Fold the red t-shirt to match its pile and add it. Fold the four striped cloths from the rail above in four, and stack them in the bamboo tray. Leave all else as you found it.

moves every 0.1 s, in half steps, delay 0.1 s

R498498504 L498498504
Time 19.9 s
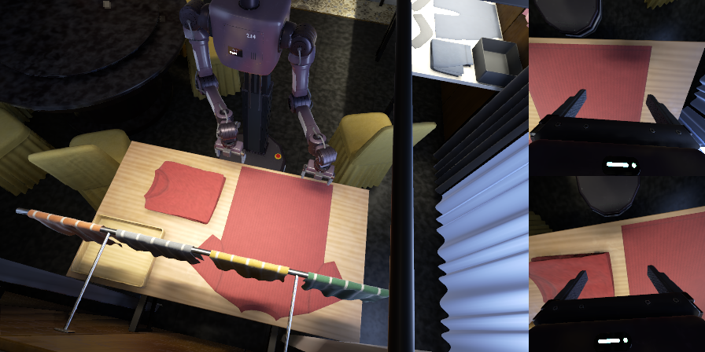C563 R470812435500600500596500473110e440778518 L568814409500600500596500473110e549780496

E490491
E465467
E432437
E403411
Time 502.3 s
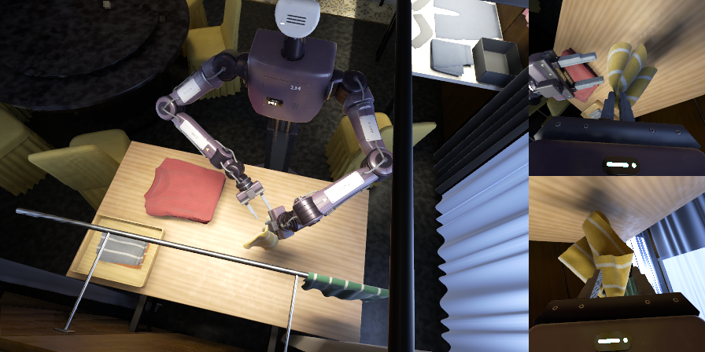C563 R508801362556548432582480553055e412748457 L511787346462590520535534413008e598714376

R509506494 L501498504500520500500
R509504496 L502498502500512500500e479484496
R508500498 L502498502500506500500
L503498503
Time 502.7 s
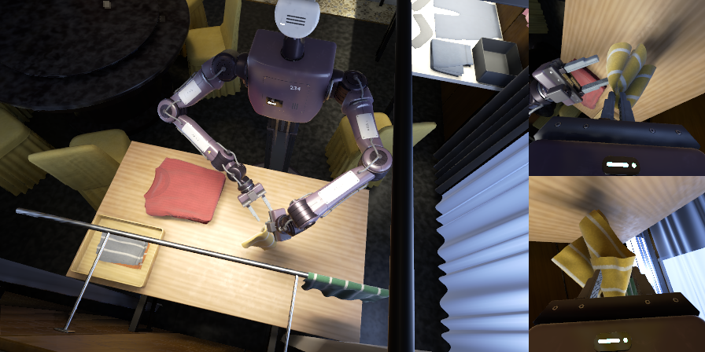C563 R510802361556548432582480553055e414750455 L511787346465590525523535409008e593709375

hold
hold
hold
R500500502
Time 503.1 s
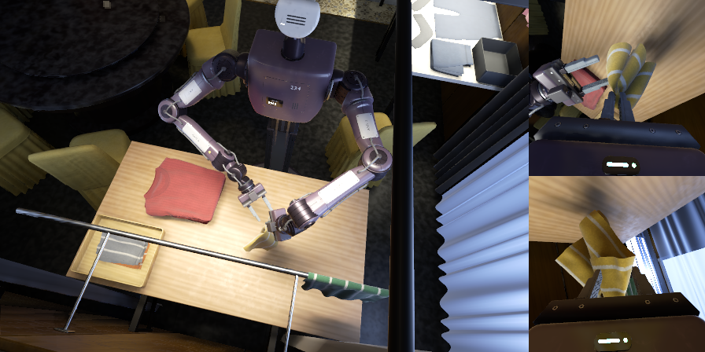C563 R510802361556548432582480553055e414750455 L511787346465590525523534409008e593708375

hold
R500500502
hold
hold
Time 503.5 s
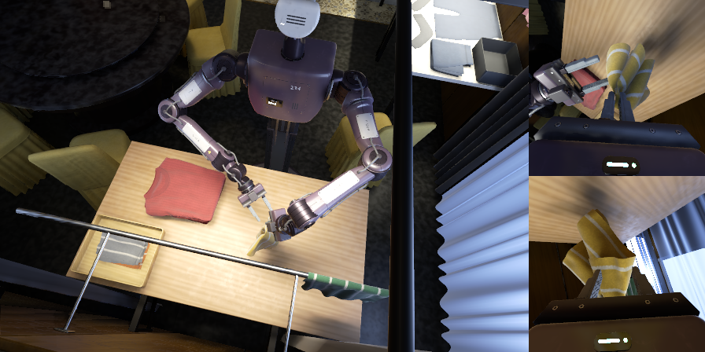C563 R510802361556548432582480553055e414750455 L511787346465590525523535409008e593708375

hold
hold
hold
hold
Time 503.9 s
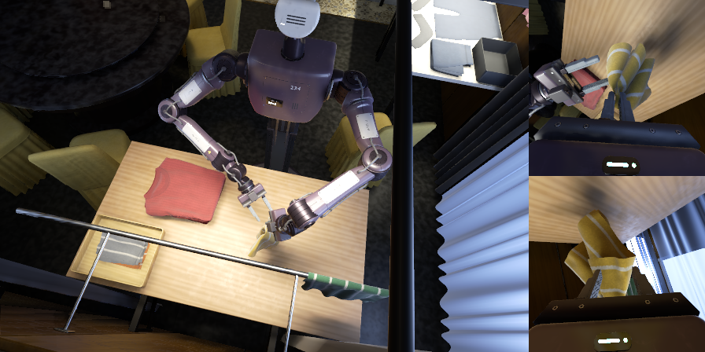C563 R510802361556548432582480553055e414750455 L511787346465590525523535409008e593708375

hold
hold
hold
hold
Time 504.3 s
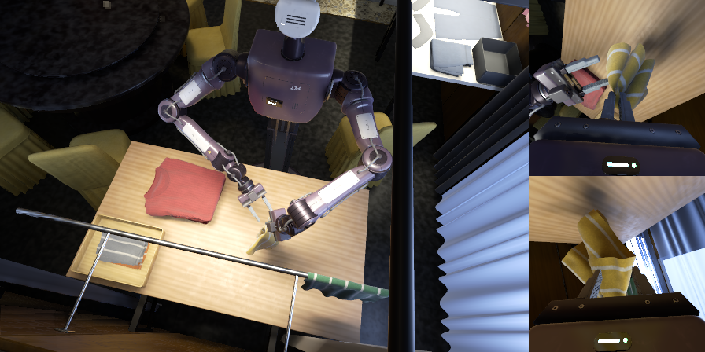C563 R510802361556548432582480553055e414750455 L511787346465590525523535409008e593708375

hold
hold
hold
R503506493500500500503
R506512482
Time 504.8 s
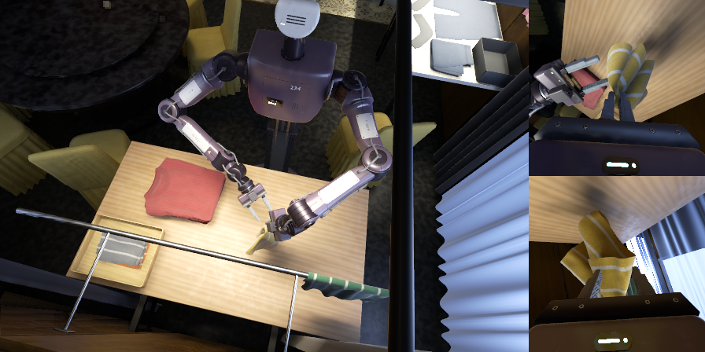C563 R510802361556548432582480553055e414750455 L511787346465590525523535409008e593708375

R511514477
R514514479
R516514480
R515512485
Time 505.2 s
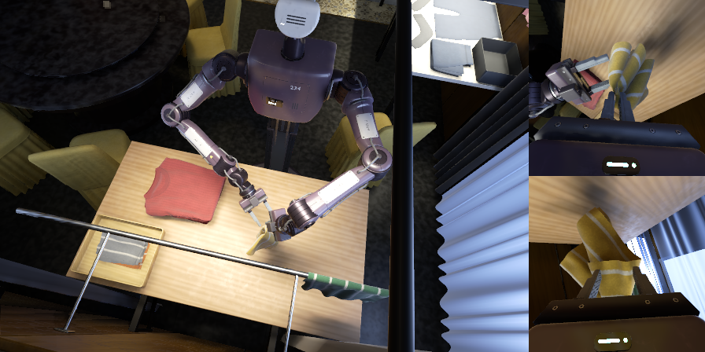C563 R512806356556548432582480553058e418753452 L511787346465590525523535409008e593708375

R510504492e510500481
R504500499
hold
hold
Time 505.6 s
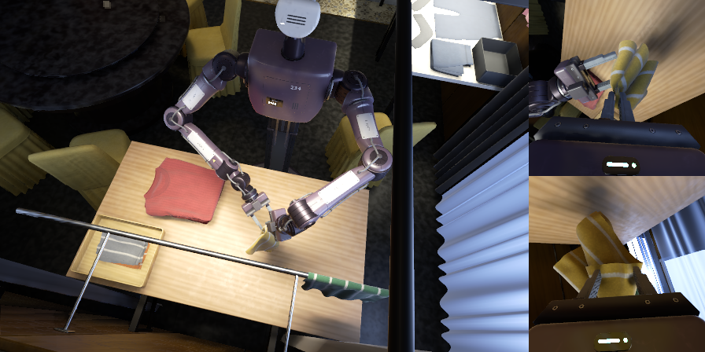C563 R514807353556548432582480553058e420753449 L511787346465590525523535409008e593708375

hold
hold
hold
hold
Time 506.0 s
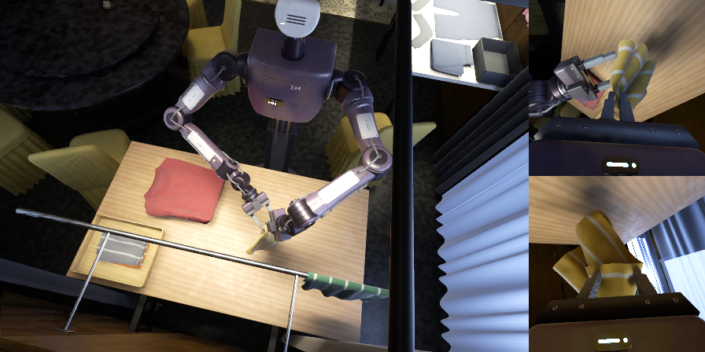C563 R514808353556548432582480553058e420753449 L511787346465590525523535409008e593708375

hold
hold
hold
hold
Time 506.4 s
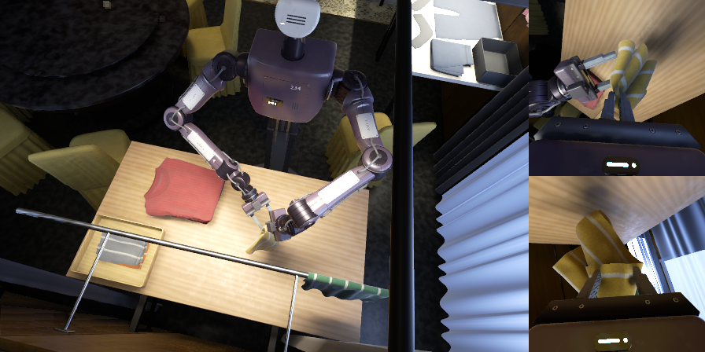C563 R514808353556548432582480553058e420753449 L511787346465590525523535409008e593708375

hold
R502500500500500500490
R503502497500500500490
R505502497500500500490
R505502497
R505502497500500500490
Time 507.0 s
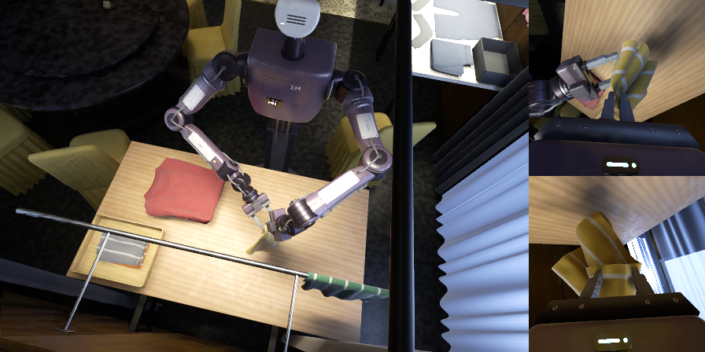C563 R515808352556548432582480553048e421754448 L511787346465590525523535409008e593708375

R506502499500500500490
R506502499500500500490
R505502497500500500490
hold
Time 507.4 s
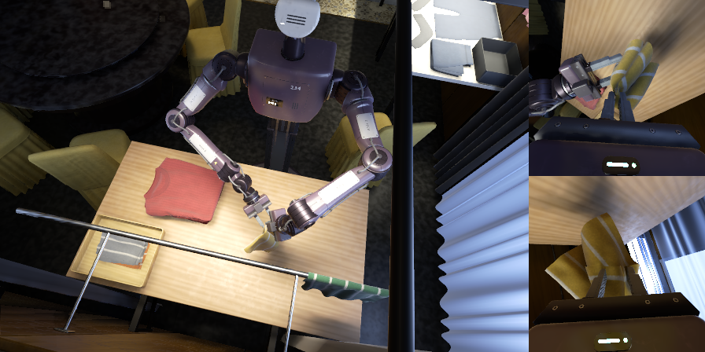C563 R516809351556548432582480553038e422755447 L511787346465590525523535409008e593708375

hold
hold
R500500502500500500495
hold
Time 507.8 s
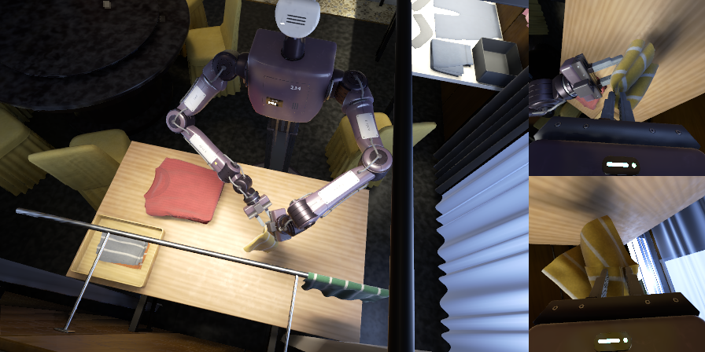C563 R516809351556548432582480553029e422755447 L511787346465590525523535409008e593708375

R501498504
hold
hold
hold
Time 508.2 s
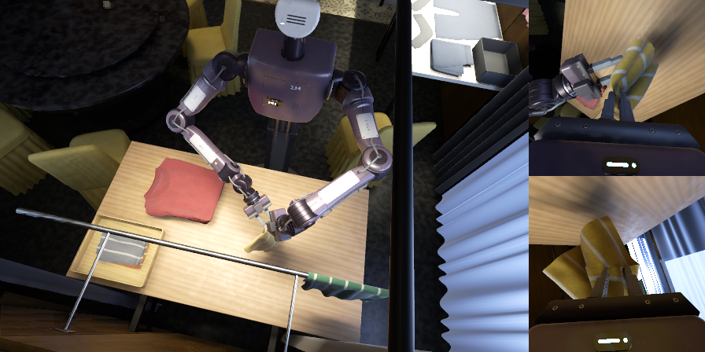C563 R516809351556548432582480553029e422755447 L511787346465590525523535409008e593708375

hold
hold
hold
hold
hold
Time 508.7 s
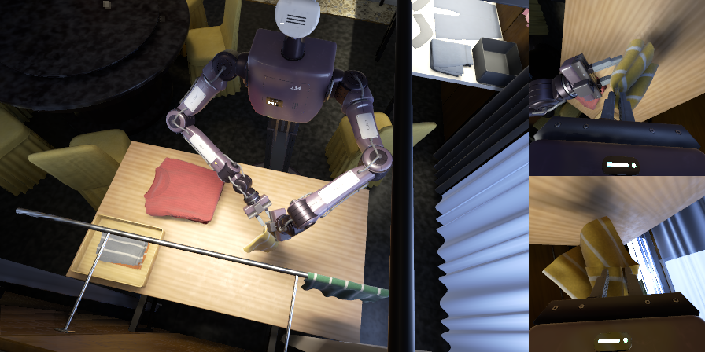C563 R516809351556548432582480553029e422755447 L511787346465590525523535409008e593708375

hold
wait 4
R502500500498500500492
R503502497498500500490
R506502499500500500490
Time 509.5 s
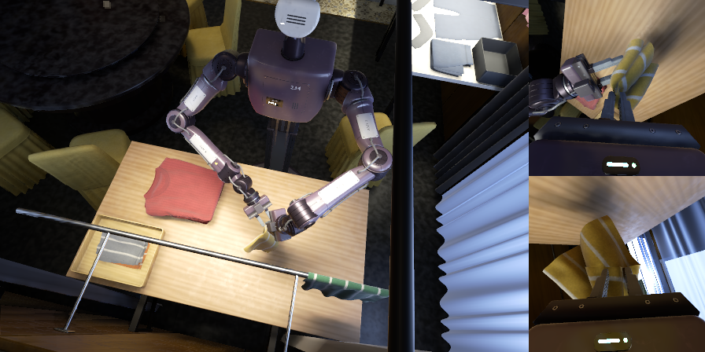C563 R516809351556548432582480553029e422755447 L511787346465590525523535409008e593708375

R504500499
R504500499500500500490
R504502499500500500491
R502502500500500500495
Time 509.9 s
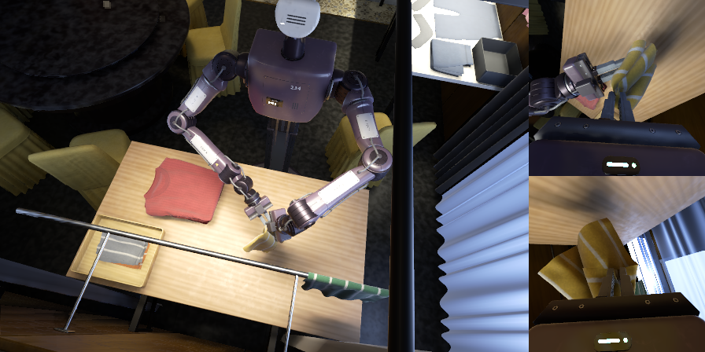C563 R517810350556548432582480553010e423755446 L511787346465590525523535409008e593708375

R502500500500500500495
hold
R502500500
hold
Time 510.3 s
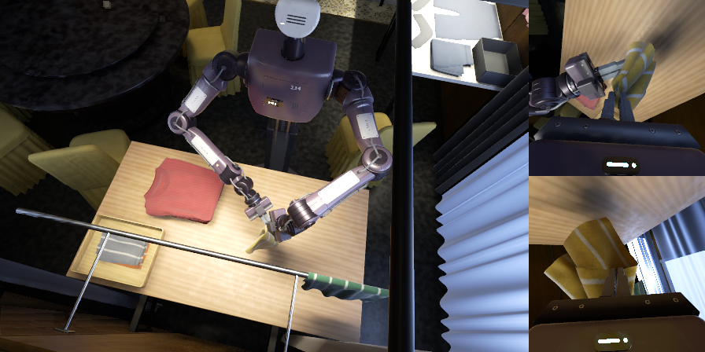C563 R517810349556548432582480553003e424756446 L511787346465590525523535409008e593708375

hold
hold
hold
hold
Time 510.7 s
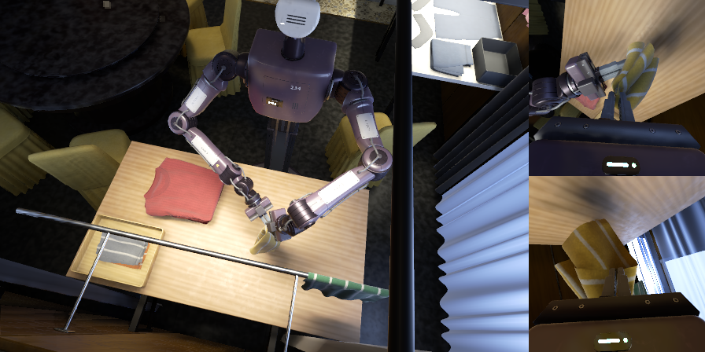C563 R517810349556548432582480553003e424756446 L511787346465590525523535409008e593708375

hold
hold
hold
hold
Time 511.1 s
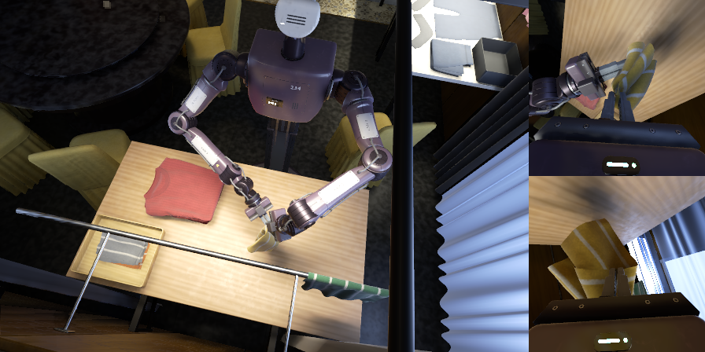C563 R517810349556548432582480553003e424756446 L511787346465590525523535409008e593708375

hold
hold
hold
hold
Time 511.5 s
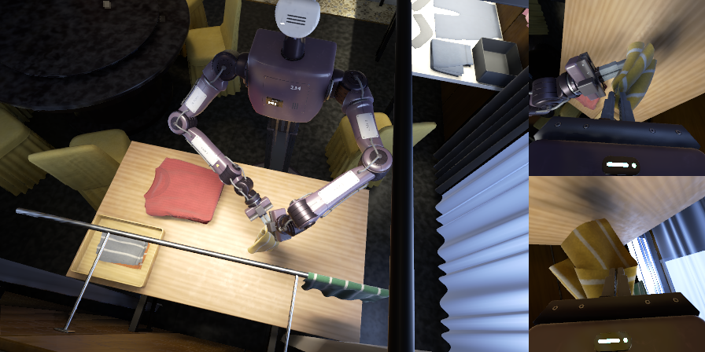C563 R517811349556548432582480553003e424756446 L511787346465590525523535409008e593708375

hold
hold
hold
hold
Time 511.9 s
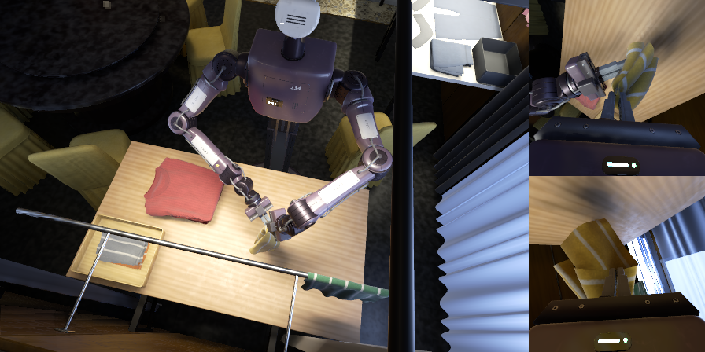C563 R517811349556548432582480553003e424756446 L511787346465590525523535409008e593708375

hold
R503498512494496511500 L508500500497490497500
R504496520490492522500 L518500498495480495500
R502494520489492527500 L522500497495478495500
R502494518489492527500 L522500497497478495500
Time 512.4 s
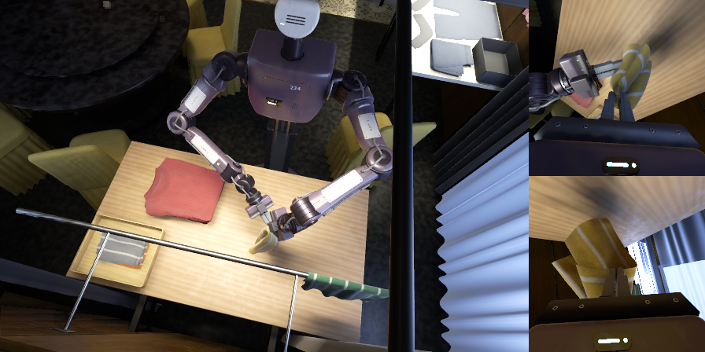C563 R518810351553551432582492557003e423755446 L514787345465592520532532411008e596709375

R499494515489492527500 L520500498495478497500
R497492513489492525500 L518500498495478497500
R494490511489492525500 L520500498495478497500
R493488508489494527500 L520500496495478497500
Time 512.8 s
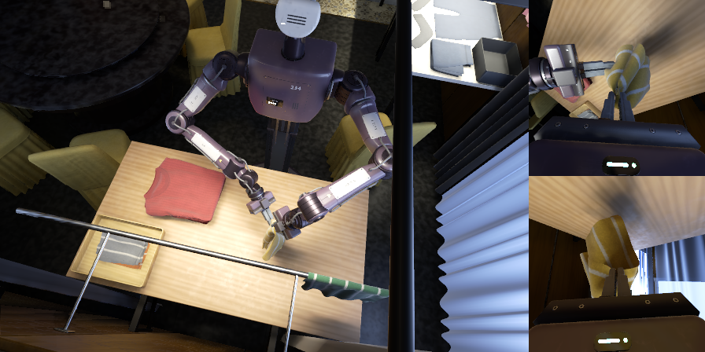C563 R517809354546555431578513562003e422753445 L518788344465593511548528417008e603710377

R493488506489494527500 L518500496495478497500
R493488506489492525500 L518500498495478497500
R493488504489492525500 L520500498496478499500
R490486502489492527500e498486480 L520500496496478499500
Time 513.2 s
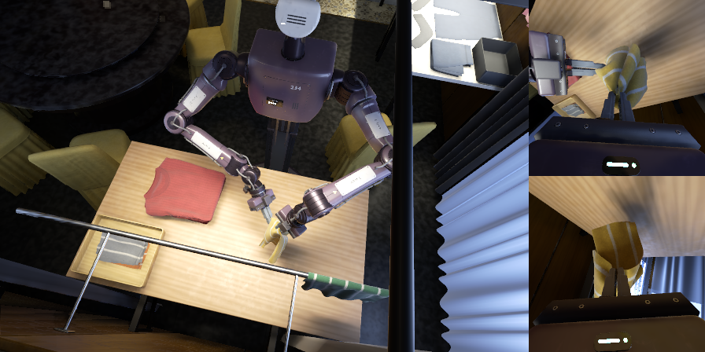C563 R516806355539558428569533564003e421751443 L522788343466594502563524426008e608711379

R492484500489492527500e498484480 L520500496494478499500
R491482496489492525500 L520500498494478499500
R492480493489492525500 L520500498494478499500
R492478493489492527500 L520500496494478499500
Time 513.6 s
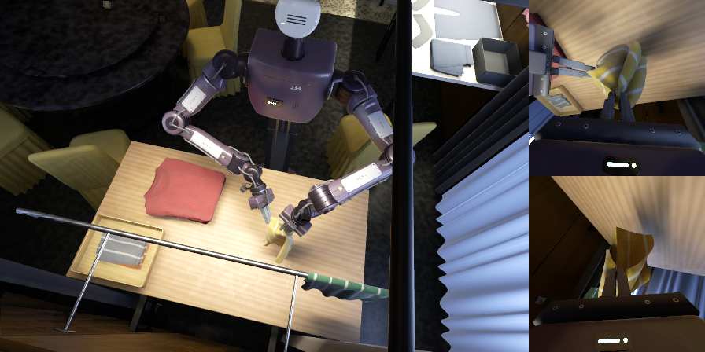C563 R514803354532559426557551565003e420748440 L526789342467594492575521437008e613712381

R494476491489492527500 L520500496494478501500
R496476489489494525500 L520500496494478501500
R497472486489494525500 L520500496494478501500e516500509
R499470484489492527500 L520500496495480503500e516496509
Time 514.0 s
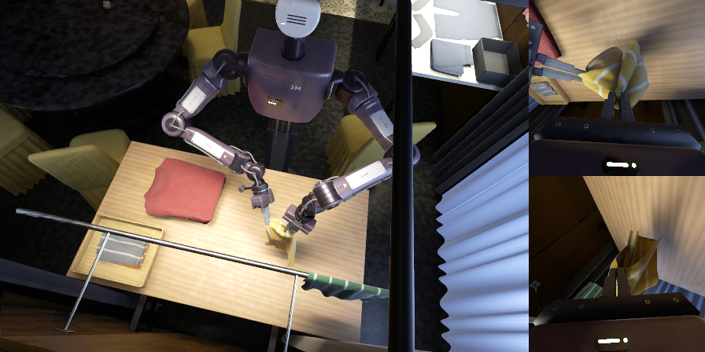C563 R513798351524558422541566563003e421746436 L531789340469593482584519450008e618713384

R500468480489492527500 L520500498495480503500
R504466479489492525500 L520500498495478503500
R509464476489492525500 L520500496495478503500
R511464473489492527500 L520500496493480504500
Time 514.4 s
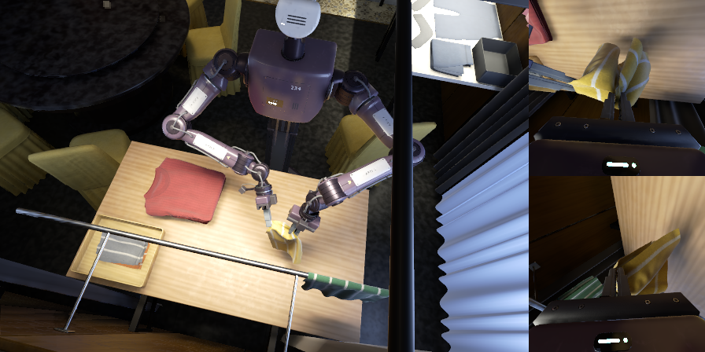C563 R513791346517556419523578559003e423742430 L535789339470592474591520464008e623713387

R517460472489492527500 L520500498493480504500
R519462475489494523500 L518502498495482503500
R511476485493496514500e517486476 L510500500496488501500
Re505494493
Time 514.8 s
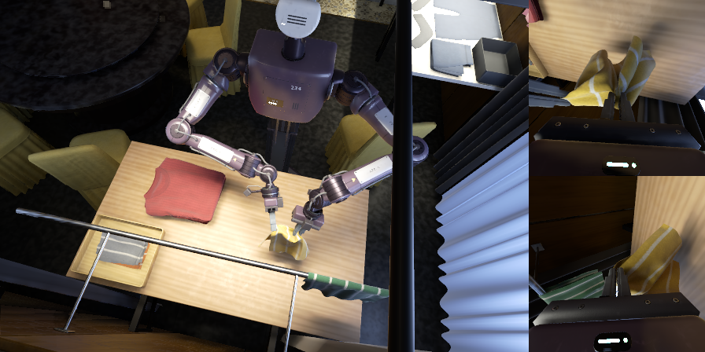C563 R517783340512552416504585553003e428739422 L539790338471589466595521476008e627714390

hold
hold
hold
hold
